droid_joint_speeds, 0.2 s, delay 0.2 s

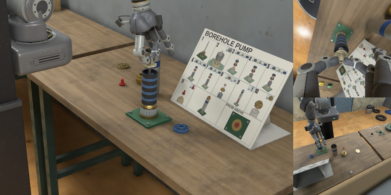R joints -12 9 -37 140 -10 26 -54, 396 -181 218, 11 -18 -98, 90 44 2, 10, tips 0 -20 158, 30 99 175, 0 13 160, -30 99 175. Torso joints 794. Base. Camera -523 -1358 806, 55 71 -44, 80 -60 2

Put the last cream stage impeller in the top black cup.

[-0.06, 0.20, -0.09, 0.03, 0.46, -0.21, -0.32, 1.00, 0.000, 0.000, 0.000, 0.000, 0.000, 0.000, 0.000, 0.000, 0.000, 0.000, 0.000, 0.000, -0.002, 0.000, 0.000, 0.00]
